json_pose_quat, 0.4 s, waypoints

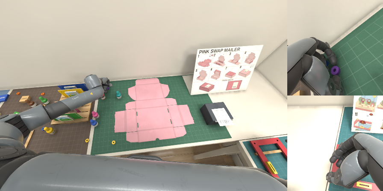R 250 -601 168, 58 37 -72, 10 -92 -39, 21, tips 17 28 124, 25 65 125, 6 66 125, -13 40 66. L 597 309 -1, 0 0 -100, -98 -18 0, 13, tips 17 -25 108, 26 -66 109, 6 -43 75, -13 -40 67. Base. Head 4 56. Camera 120 4 641, 56 4 -83, 7 -100 0
{"right": {"position": [0.250, -0.601, 0.168], "rotation": [0.203, -0.928, 0.014, -0.311], "gripper": 0.021, "thumb": [0.017, 0.028, 0.124], "index": [0.025, 0.065, 0.125], "middle": [0.006, 0.066, 0.125], "ring": [-0.013, 0.040, 0.066]}, "left": {"position": [0.597, 0.309, -0.001], "rotation": [0.002, 0.767, -0.642, 0.001], "gripper": 0.013, "thumb": [0.017, -0.025, 0.108], "index": [0.026, -0.066, 0.109], "middle": [0.006, -0.043, 0.075], "ring": [-0.013, -0.040, 0.067]}, "base": [0.000, 0.000, 0.000], "head": [0.068, 0.977]}

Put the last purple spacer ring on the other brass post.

{"right": {"position": [0.251, -0.601, 0.168], "rotation": [0.203, -0.928, 0.015, -0.312], "index": [0.026, 0.065, 0.125]}, "left": {"position": [0.596, 0.309, -0.005], "rotation": [0.004, 0.767, -0.642, -0.002], "gripper": 0.004, "thumb": [0.017, -0.030, 0.108], "index": [0.024, -0.058, 0.109], "ring": [-0.013, -0.040, 0.066]}}
